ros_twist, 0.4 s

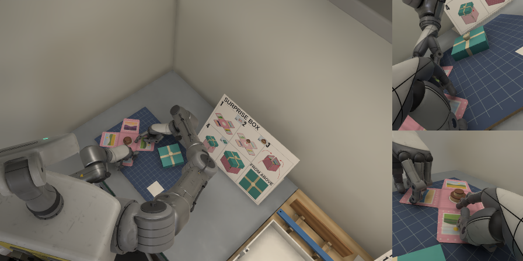R 579 -66 -1, -43 20 -88, 14 98 16, 0, tips 27 86 102, 32 120 130, 5 43 71, -11 40 63. L 458 -1 14, 6 -15 -99, -80 58 -14, 27, tips 15 -21 121, 17 -80 124, 7 -47 81, -11 -44 71. Base. Camera -110 -305 1393, 51 3 -86, 23 -97 10

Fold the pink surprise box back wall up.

right_twist: {linear: {x: 0.000, y: 0.000, z: 0.000}, angular: {x: 0.00, y: 0.00, z: 0.00}}
right_gripper: {position: 0.000}
right_thumb: {thumb_x: 0.000, thumb_y: 0.000, thumb_z: 0.000}
right_index: {index_x: -0.003, index_y: -0.001, index_z: 0.001}
right_middle: {middle_x: 0.000, middle_y: 0.000, middle_z: 0.000}
right_ring: {ring_x: 0.000, ring_y: 0.000, ring_z: 0.000}
left_twist: {linear: {x: 0.017, y: 0.003, z: 0.035}, angular: {x: 0.00, y: 0.00, z: 0.00}}
left_gripper: {position: 0.026}
left_thumb: {thumb_x: 0.000, thumb_y: -0.002, thumb_z: 0.000}
left_index: {index_x: 0.000, index_y: 0.000, index_z: 0.000}
left_middle: {middle_x: 0.000, middle_y: 0.000, middle_z: 0.000}
left_ring: {ring_x: 0.000, ring_y: 0.000, ring_z: 0.000}
cmd_vel: {linear: {x: 0.000, y: 0.000}, angular: {z: 0.000}}
